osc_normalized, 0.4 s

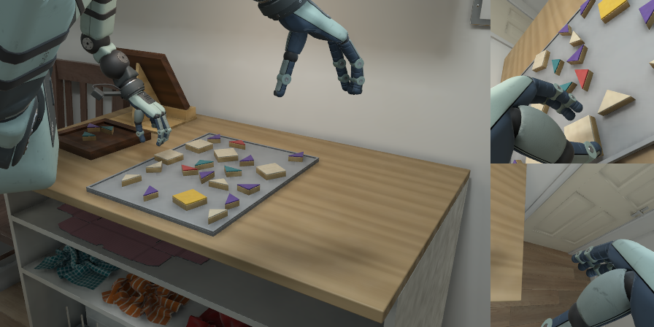R 481 -250 337, 0 0 -100, 100 0 0, 81, tips 13 -10 103, 18 89 104, 3 90 105, -11 90 102. L 325 346 75, -1 0 -100, -79 61 1, 36, tips 12 -15 105, 19 -64 106, 6 -64 105, -8 -34 55. Base. Camera 196 -854 499, 28 88 -38, 96 -30 0

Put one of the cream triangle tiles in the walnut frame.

[0.000, -0.005, -0.001, 0.000, 0.000, 0.000, -1.00, 0.000, 0.000, 0.000, 0.000, 0.000, 0.000, 0.000, 0.000, 0.000, 0.000, 0.000, 0.000, 0.186, -0.654, -0.013, -0.008, -0.004, -0.574, 0.09, 0.000, 0.000, 0.000, 0.000, 0.000, 0.000, 0.000, 0.000, 0.000, 0.000, 0.000, 0.000, 0.000, 0.000, 0.000]
